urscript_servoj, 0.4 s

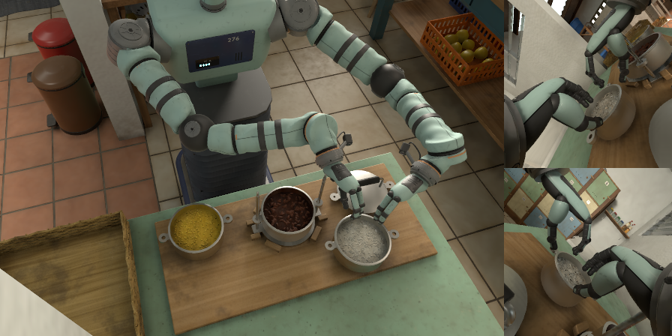R joints 89 -1 -55 63 28 -89 97, 640 180 928, 47 5 -88, 87 10 48, 30, tips 12 18 105, 18 61 106, 3 61 105. L joints 64 52 -22 61 134 -77 -39, 674 244 929, 22 -44 -87, -40 78 -49, 31, tips 13 -18 105, 18 -61 106, 4 -61 106. Torso joints 166. Base. Camera 1018 -171 1752, -55 16 -82, 28 96 0
servoj([1.5556, -0.0156, -0.9597, 1.0947, 0.4867, -1.5511, 1.6892]) # right
rq_move(160) # right
set_thumb([0.012, 0.018, 0.105]) # right
set_index([0.018, 0.061, 0.106]) # right
set_middle([0.003, 0.061, 0.105]) # right
servoj([1.1114, 0.8995, -0.3903, 1.0699, 2.3460, -1.3433, -0.6844]) # left
rq_move(157) # left
set_thumb([0.013, -0.018, 0.105]) # left
set_index([0.018, -0.061, 0.106]) # left
set_middle([0.004, -0.061, 0.106]) # left
set_torso([0.166])
set_base([0.000, 0.000, 0.0000])

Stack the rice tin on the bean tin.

servoj([1.5085, -0.0230, -1.0091, 1.0742, 0.4130, -1.4859, 1.7150]) # right
rq_move(219) # right
set_thumb([0.012, 0.029, 0.105]) # right
set_index([0.018, 0.050, 0.106]) # right
set_middle([0.003, 0.053, 0.105]) # right
servoj([1.0714, 0.8615, -0.3773, 1.0383, 2.3306, -1.3303, -0.7511]) # left
rq_move(213) # left
set_thumb([0.013, -0.026, 0.105]) # left
set_index([0.018, -0.051, 0.106]) # left
set_middle([0.004, -0.051, 0.106]) # left
set_base([0.000, 0.000, 0.0003])
